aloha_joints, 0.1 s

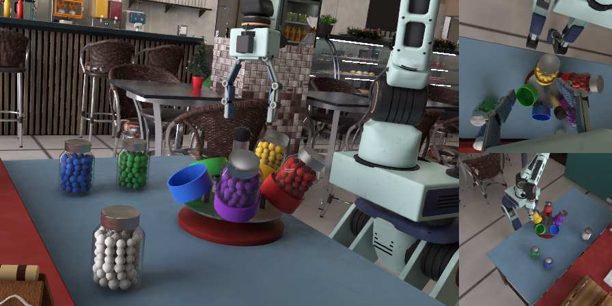R joints -52 33 -103 122 37 76 87, 330 -141 218, 1 12 -99, -44 89 10, 98. Torso joints 287. Base. Camera 940 788 383, -51 -83 -23, -86 50 11
[-0.913, 0.568, -1.796, 2.125, 0.650, 1.325, 1.525, 0.71, 0.287, 0.000, 0.000, 0.000]

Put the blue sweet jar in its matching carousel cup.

[-0.875, 0.499, -1.679, 2.057, 0.628, 1.200, 1.314, 0.71, 0.287, 0.000, 0.000, 0.000]
